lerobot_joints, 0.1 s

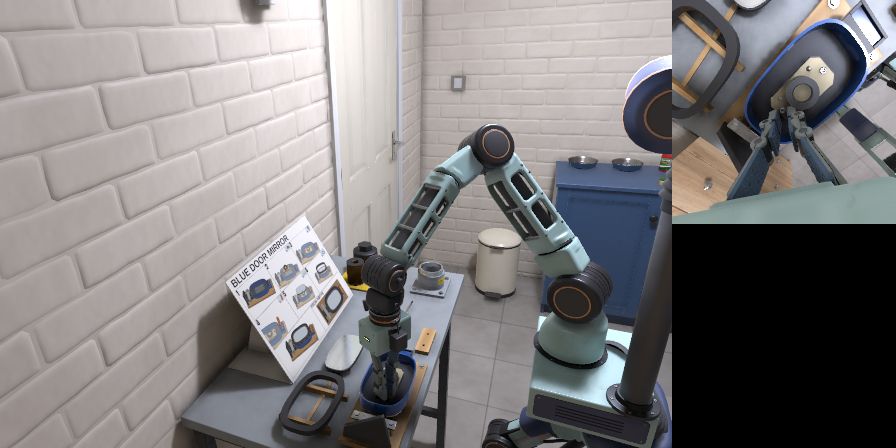R joints 16 35 62 116 141 -53 96, 382 237 870, 0 0 -100, -48 -88 0, 13. Torso joints 276. Base. Camera 107 967 1601, 42 -82 -40, -90 -43 -6
{"j1.pos": 15.6, "j2.pos": 34.6, "j3.pos": 62.0, "j4.pos": 115.8, "j5.pos": 141.4, "j6.pos": -53.1, "j7.pos": 95.7, "grip.pos": 9, "t1.pos": 276.3, "forward.pos": 0.0, "left.pos": 0.0, "turn_left.pos": 0.0}

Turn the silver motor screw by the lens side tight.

{"j1.pos": 14.2, "j2.pos": 33.6, "j3.pos": 60.1, "j4.pos": 115.6, "j5.pos": 143.0, "j6.pos": -52.4, "j7.pos": 100.9, "grip.pos": 5, "t1.pos": 276.3, "forward.pos": 0.0, "left.pos": 0.0, "turn_left.pos": 0.0}
